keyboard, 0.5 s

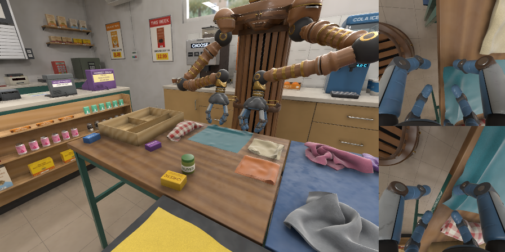R 163 363 1039, -15 97 -21, -80 -24 -55, 76, tips 0 -48 179, 47 0 179, 0 47 178, -47 0 179. L 350 366 911, -16 96 -23, 21 -19 -96, 75, tips 0 47 179, 47 0 179, 0 -47 179, -47 0 179. Base. Camera 391, -1 36 93, 100 2 0

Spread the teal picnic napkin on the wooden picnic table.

R> d2 r2 s4 i2 q17 j4 index 2 0 0 L> a3 r1 k1 z2 thumb 0 1 0
